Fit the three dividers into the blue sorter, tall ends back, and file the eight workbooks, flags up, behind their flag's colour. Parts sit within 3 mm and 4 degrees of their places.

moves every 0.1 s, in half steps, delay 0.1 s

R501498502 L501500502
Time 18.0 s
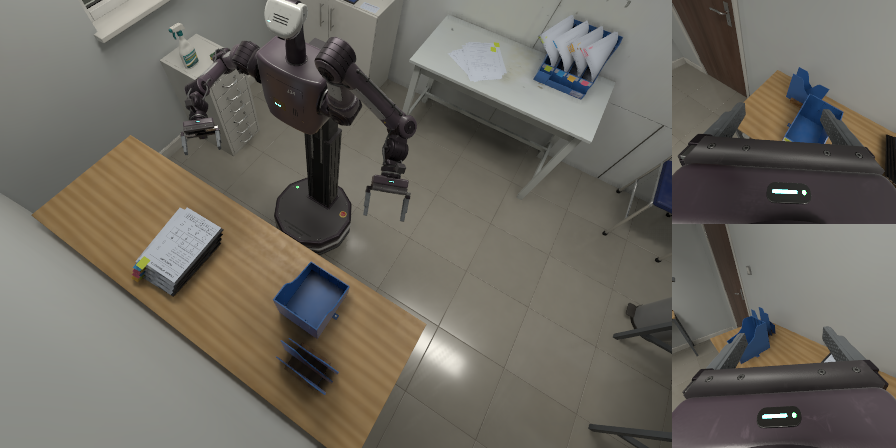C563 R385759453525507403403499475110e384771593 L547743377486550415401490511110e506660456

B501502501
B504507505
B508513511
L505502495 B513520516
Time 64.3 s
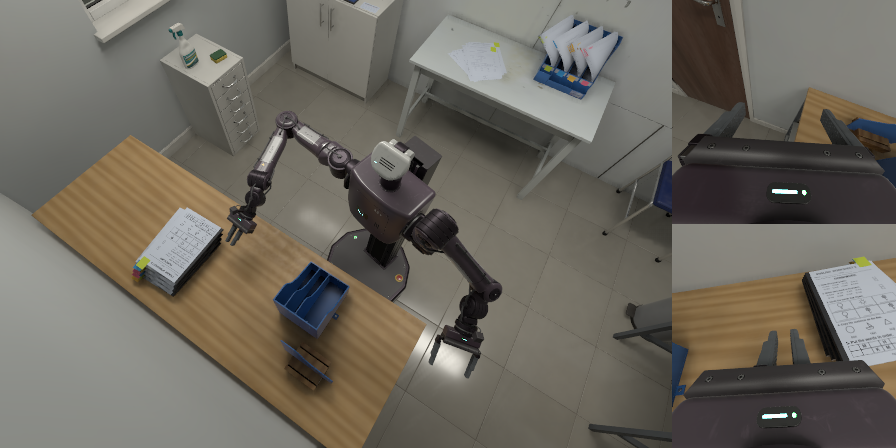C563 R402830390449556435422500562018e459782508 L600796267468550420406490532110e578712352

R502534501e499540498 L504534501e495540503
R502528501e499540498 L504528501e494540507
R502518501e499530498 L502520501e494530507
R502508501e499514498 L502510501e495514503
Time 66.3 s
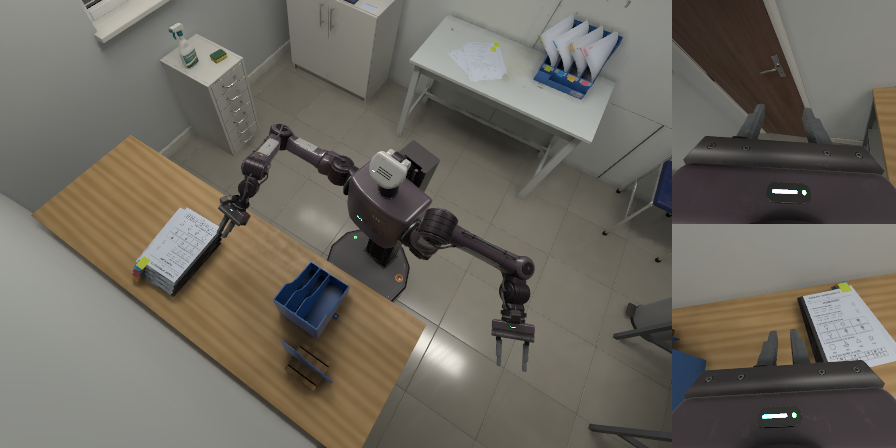C563 R401800388447560440424498565018e451786496 L639764268491530405416549524048e582720359

R505468514493494502500 L588414550490490458500
R502484507496496501500 L588418560495488457500
L588422568497486458500
R502498501 L583426577500484459500e498498524
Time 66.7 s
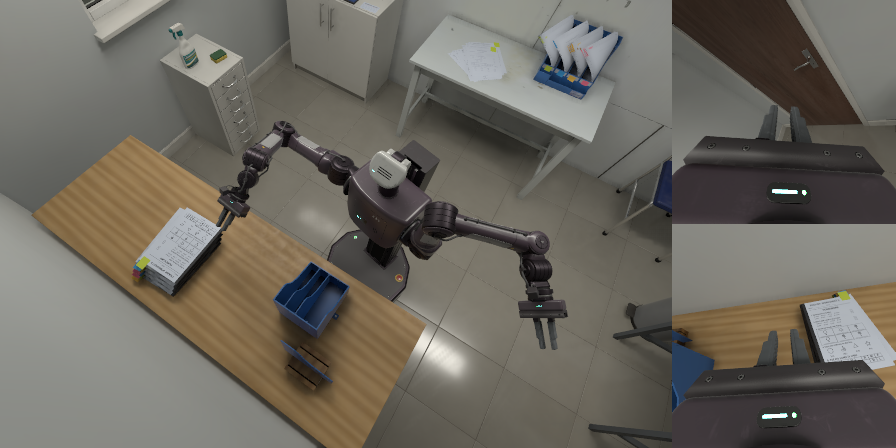C563 R401794391449556435421500562018e454786500 L659745280508525404436575514018e584718364

L577428584505482458500e494498523
L573432593509480459500e487500517
L569436599511476459500e486500513
L564438603514474462500
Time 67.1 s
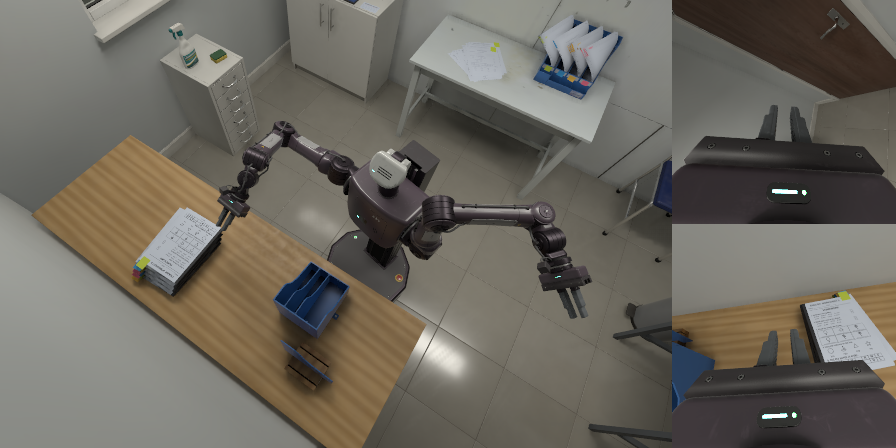C563 R401794391449556435421500562018e454787500 L675730299529523407461591511018e583718368

L557440608517474465500
L551444613519472466500
L546444617521468466500
L537446621523466469500
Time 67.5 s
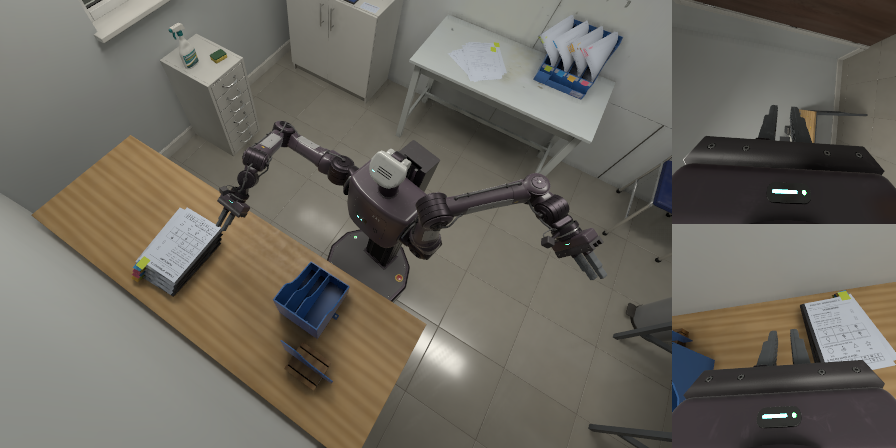C563 R401794391449556435421500562018e454787500 L687716323554523419484597518018e580718370

L526446624526464472500
L515446626527462476500
L505446625526462478500
L494446625526460480500
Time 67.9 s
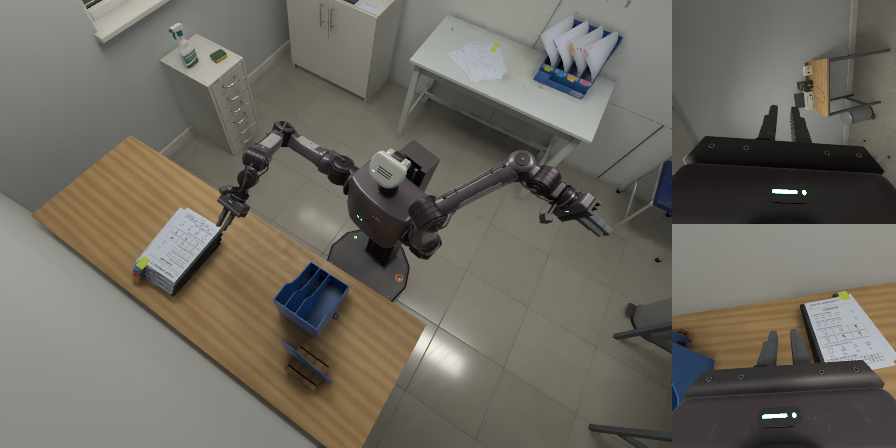C563 R401794391449556435421500562018e454787500 L691704351578523442498594534018e575719368

L486446625526458480500
L475444622525456482500
L464442617525454484500e473516470
L450440611522454485500e473518470
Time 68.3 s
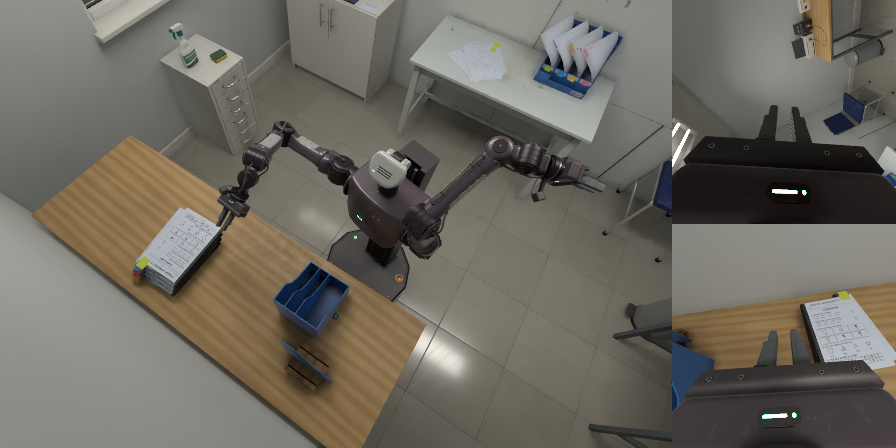C563 R401794391449556435421500562018e454787500 L686692378595518474498586551018e571722363

L439438606520454487500e480518460
L429440597518454486500
L420442587518454488500
L411442578516452488500
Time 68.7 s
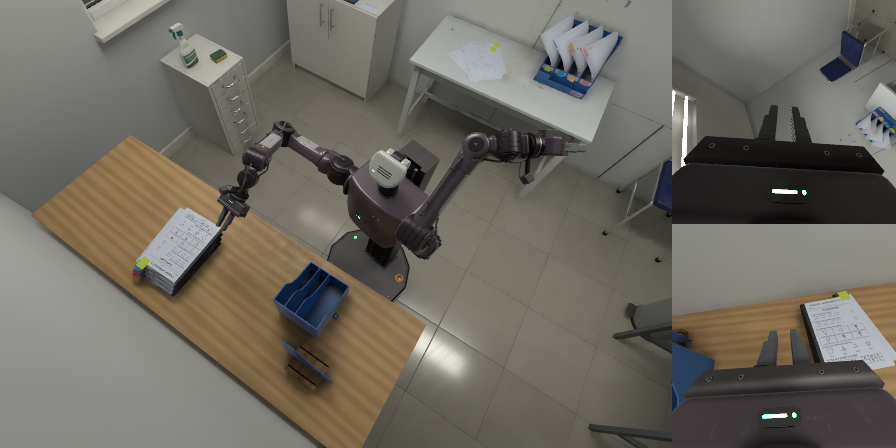C563 R401794391449556435421500562018e454786500 L671678401599509510487578561018e566725355

L403442572514454487500
L396444560512456487500
L389446552510456484500
L384452542508456484500
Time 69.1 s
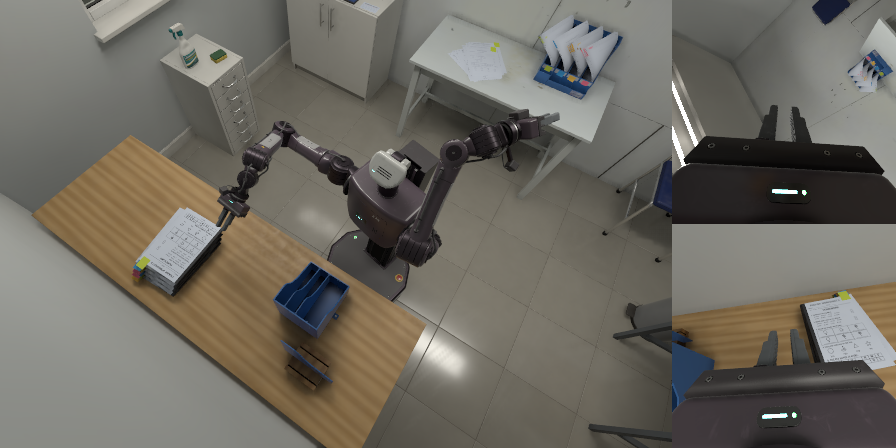C563 R401794391449556435421500562018e454786500 L647665416590496543474574562018e566729346

L389458531506460485500
L432474515504476491500
hold
L507500504
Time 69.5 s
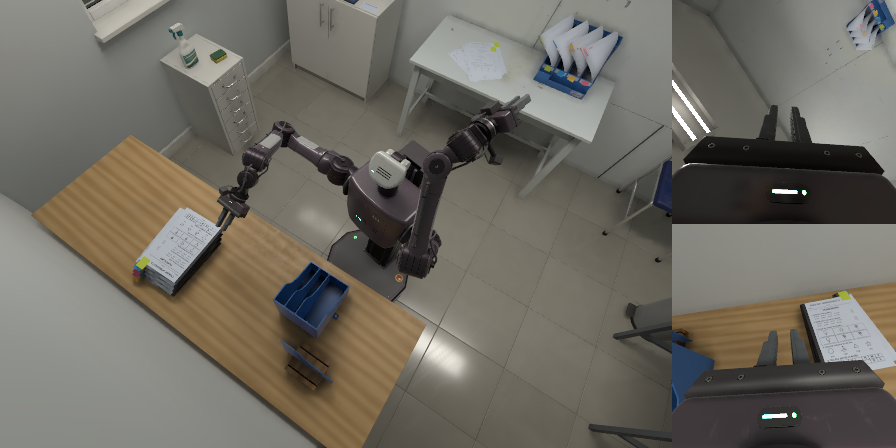C563 R401794391449556435421500562018e454786500 L627658421577486562467574558018e567733338

hold
hold
hold
L507500498
